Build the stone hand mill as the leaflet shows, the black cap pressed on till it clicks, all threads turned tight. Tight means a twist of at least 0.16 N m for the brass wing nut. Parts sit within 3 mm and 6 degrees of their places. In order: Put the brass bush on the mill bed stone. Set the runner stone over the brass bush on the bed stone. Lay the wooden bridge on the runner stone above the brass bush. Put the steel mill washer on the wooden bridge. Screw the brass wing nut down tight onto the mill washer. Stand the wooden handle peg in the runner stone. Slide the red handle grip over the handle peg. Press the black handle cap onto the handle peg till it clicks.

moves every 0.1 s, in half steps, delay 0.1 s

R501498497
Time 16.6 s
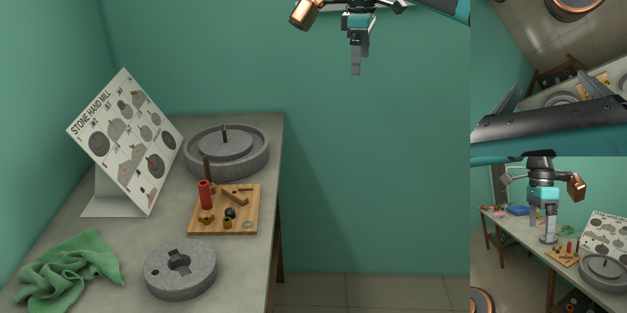C531 R565606523500600500461500408110

E493510
E477534
E454568
E432601
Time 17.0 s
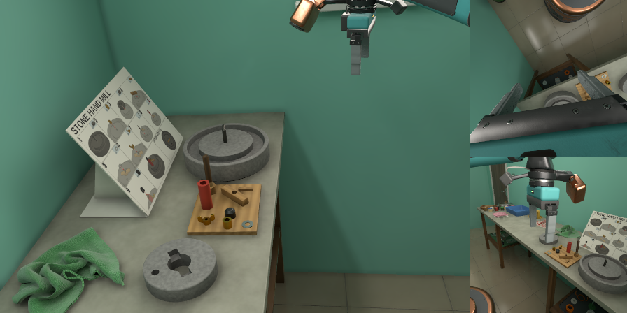C531 R565606523500600500461500408110

E417624
E412631
E418621
E435596
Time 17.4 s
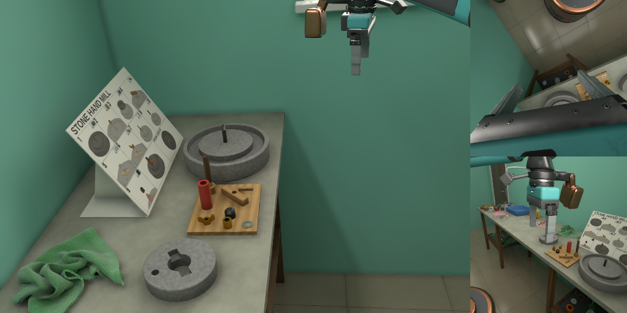C531 R565606523500600500461500408110

E459560
hold
hold
hold
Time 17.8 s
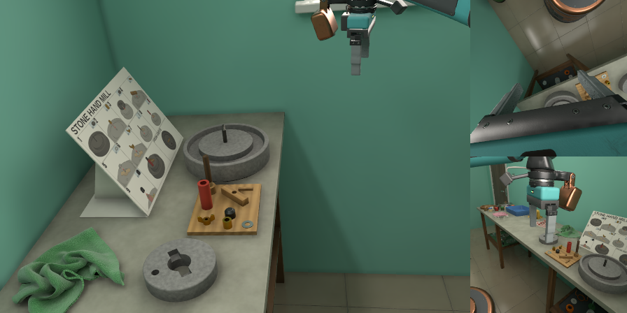C531 R565606523500600500461500408110

hold
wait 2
R484508487500506500500
R461522475500514500460
R426542455500528500460
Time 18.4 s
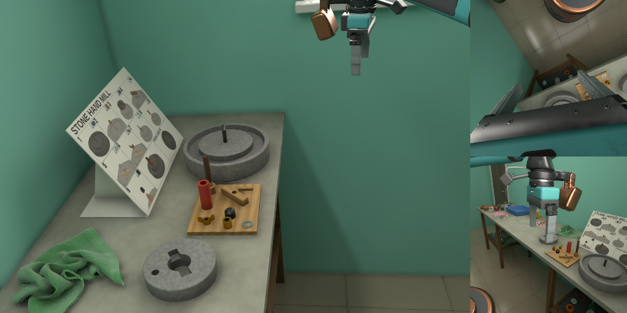C531 R564607523500600500460500408110

R398562439500542500460
R377574427501558502460
R368582421501570502471
R363586419501580502500
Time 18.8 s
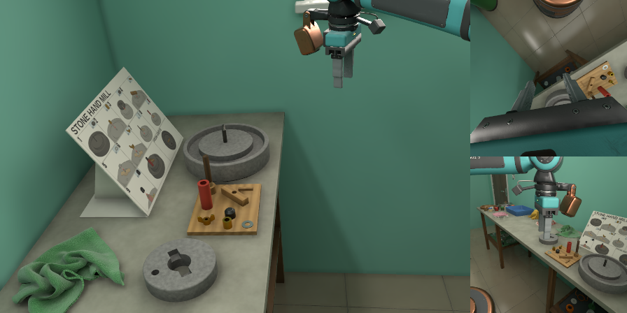C531 R548617514500600500440500420038

R361588417500586500500
R360590417500592500500
R359590417499596502500
R360592418501598503500
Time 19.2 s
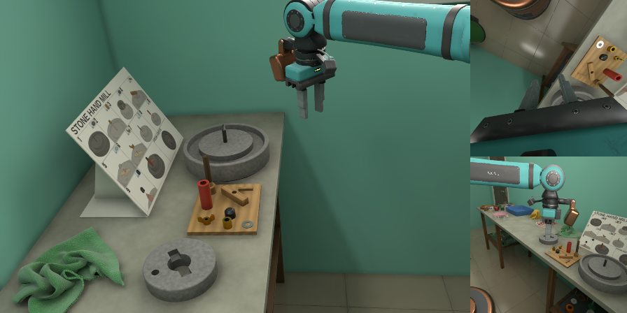C531 R527630502501600500411501455038

R361594419501598503500
R362594420499594502500
R362596420500590502500
R365600420500584502500
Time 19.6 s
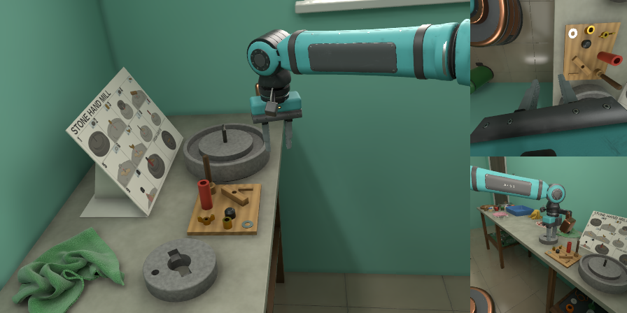C531 R505645490501600500400500505038

R367602422500578502500
R378604429500566502500
R392602437498554501500
R421592454498536501500
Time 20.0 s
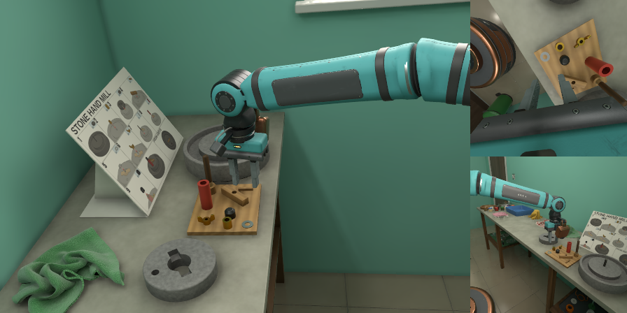C531 R485661478500600501410500544038

R450574470
R476546484
hold
R498508497
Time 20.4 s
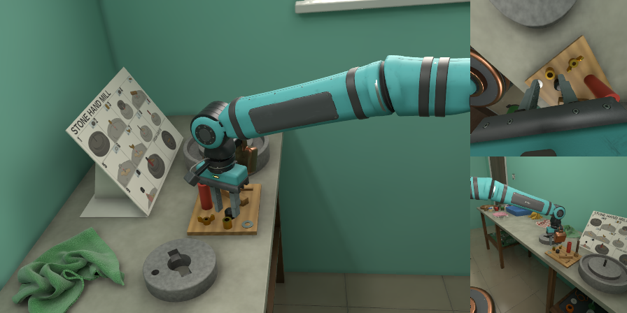C531 R477673474500600500416500554038

hold
hold
hold
hold
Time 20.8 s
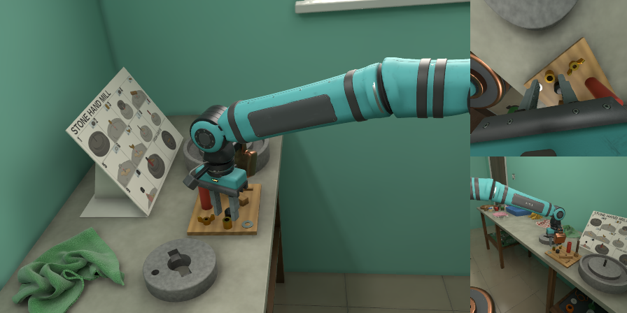C531 R476673473500600500416500554038

hold
hold
R503494498
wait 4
R499510503
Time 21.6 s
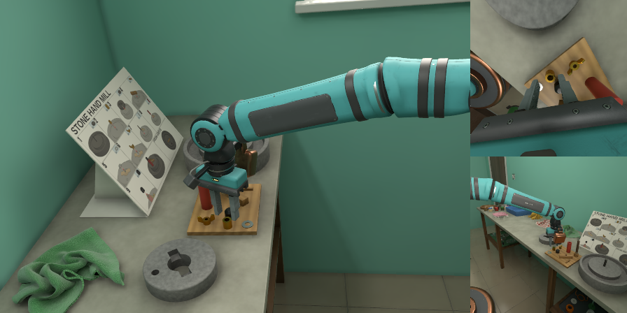C531 R476673473500600500416500554038

R499522503
R499536503
R501538502
R502528499
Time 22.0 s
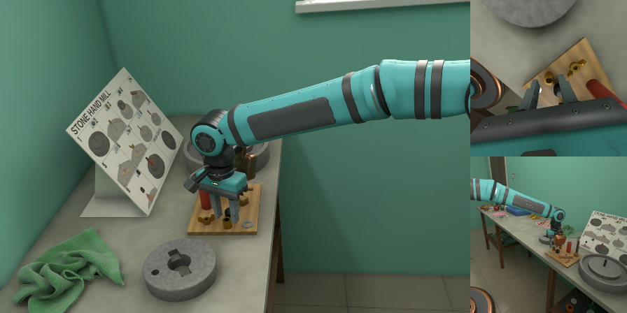C531 R476678474500600500416500554038

hold
R500504500
R502500499500500500462
hold
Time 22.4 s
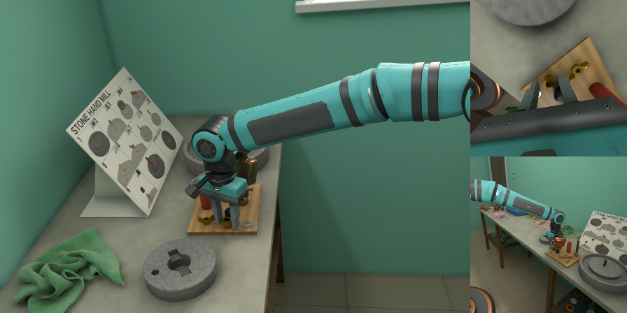C531 R476680474500600500416500554032

hold
hold
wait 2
R501474502
R500446504
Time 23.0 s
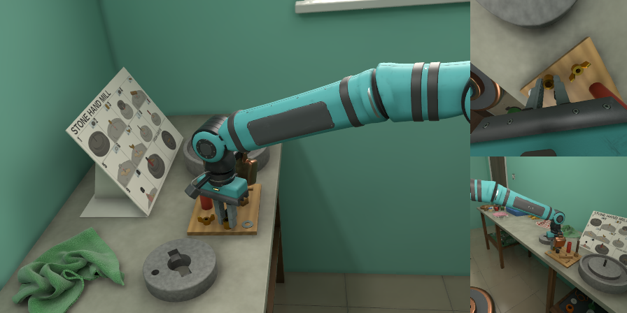C531 R476679474500600500416500554021

R501402521501506502500
R502372539501510502500
R501360571500516500500
R501364598500520500500
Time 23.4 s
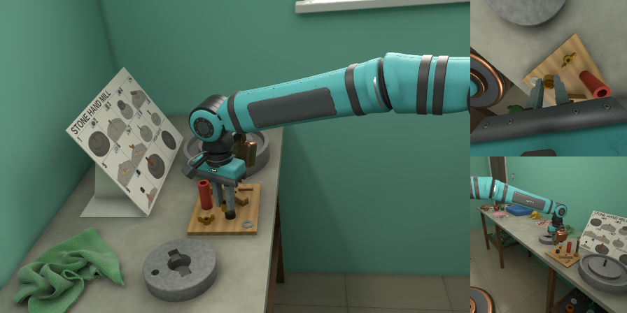C531 R476663479500600500418500558021

R498382626502524499500
R500400647502526499500
R500422664502528499500
R501442676500528500500
